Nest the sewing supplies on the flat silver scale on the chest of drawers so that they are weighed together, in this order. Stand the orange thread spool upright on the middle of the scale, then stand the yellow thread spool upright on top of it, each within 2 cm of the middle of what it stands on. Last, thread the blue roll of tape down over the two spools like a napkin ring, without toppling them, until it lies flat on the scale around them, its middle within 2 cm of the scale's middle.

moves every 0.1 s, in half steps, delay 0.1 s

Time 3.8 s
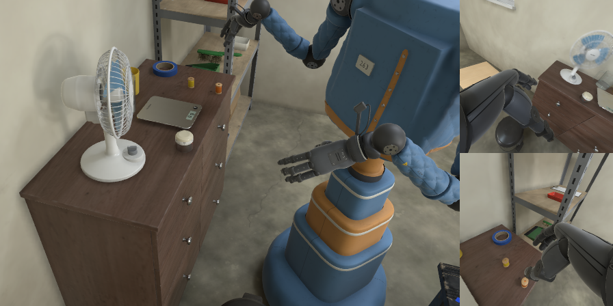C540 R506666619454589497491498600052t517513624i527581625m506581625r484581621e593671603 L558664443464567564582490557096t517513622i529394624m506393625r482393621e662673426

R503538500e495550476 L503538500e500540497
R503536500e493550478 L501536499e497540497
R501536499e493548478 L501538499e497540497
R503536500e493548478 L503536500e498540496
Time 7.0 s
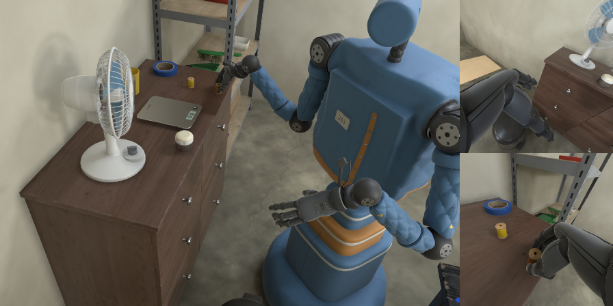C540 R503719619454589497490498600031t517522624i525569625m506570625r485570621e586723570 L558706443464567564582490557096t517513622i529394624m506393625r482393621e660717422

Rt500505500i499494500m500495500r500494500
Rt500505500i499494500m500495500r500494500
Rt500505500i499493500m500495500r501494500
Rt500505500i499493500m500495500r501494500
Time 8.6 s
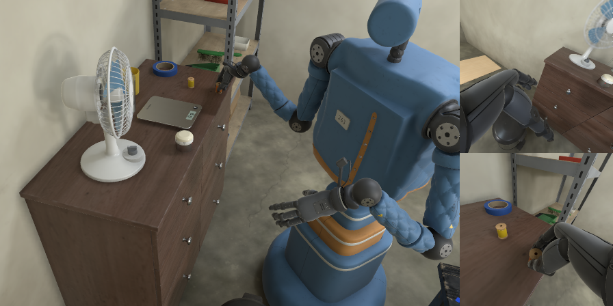C540 R503717619454589497490498599011t516529624i524557626m506557625r487549621e586723570 L558706443464567564582490557096t517513622i529394624m506393625r482393621e660717422

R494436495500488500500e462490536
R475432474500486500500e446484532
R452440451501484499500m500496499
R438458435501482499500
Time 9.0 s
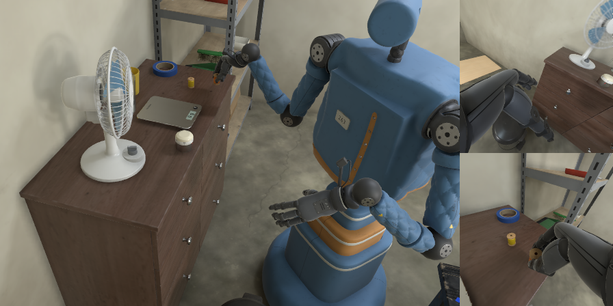C540 R498705615454589493481498598010t516530624i524556625m506557624r487549621e577721576 L558706443464567564582490557096t517513622i529394624m506393625r482393621e660717422

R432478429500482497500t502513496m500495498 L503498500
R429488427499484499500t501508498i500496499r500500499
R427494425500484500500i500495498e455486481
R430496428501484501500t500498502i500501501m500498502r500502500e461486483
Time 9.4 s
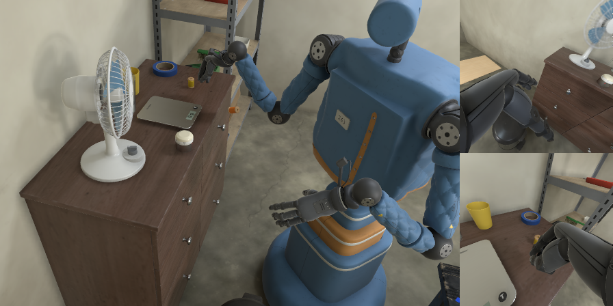C540 R483701599457589487469498595000t517540621i524551624m506553623r487549620e564717574 L558706443464567564582490557096t517513622i529394624m506393625r482393621e660717422

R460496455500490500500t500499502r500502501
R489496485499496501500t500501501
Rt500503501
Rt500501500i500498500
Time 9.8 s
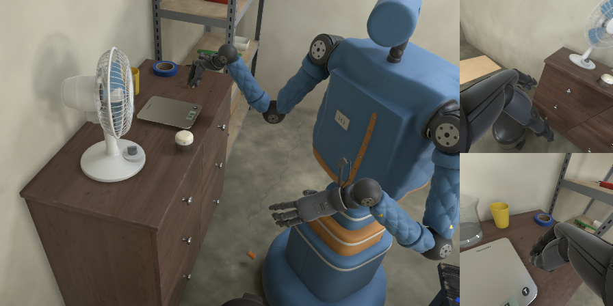C540 R475701591458590485463498593000t517539623i524552625m506551625r487551621e558715571 L558706443464567564582490557096t517513622i529394624m506393625r482393621e660717422

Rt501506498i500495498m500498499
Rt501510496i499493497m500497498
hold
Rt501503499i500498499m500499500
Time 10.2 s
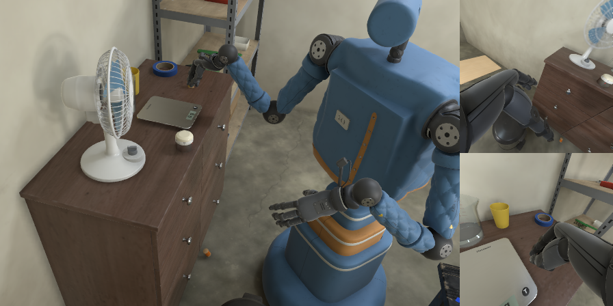C540 R475701591458589485463498593000t517541623i524551625m506550624r487551621e559715571 L558706443464567564582490557096t517513622i529394624m506393625r482393621e660717422

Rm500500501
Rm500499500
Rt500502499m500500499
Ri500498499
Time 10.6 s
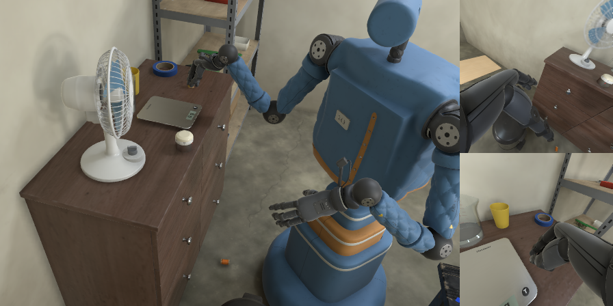C540 R475701591458589485463498593000t517541623i524552625m506550625r487551621e559715571 L558706443464567564582490557096t517513622i529394624m506393625r482393621e660717422

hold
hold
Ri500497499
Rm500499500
